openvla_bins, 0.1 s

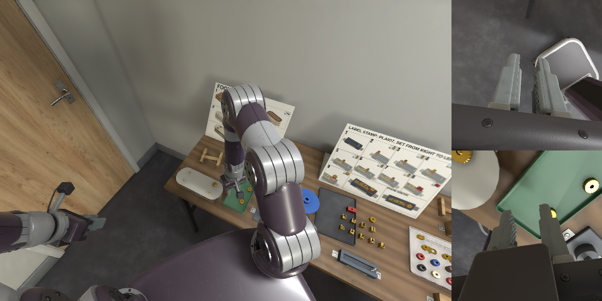R 28 172 878, 0 60 80, 90 -34 26, 29. L -377 207 586, 13 25 96, 94 27 -20, 18. Base. Head -23 53. Camera 886, 0 -60 -80

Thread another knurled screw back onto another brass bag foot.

138 135 130 127 107 101 80 128 128 128 128 128 128 49 128 128 128 128 128
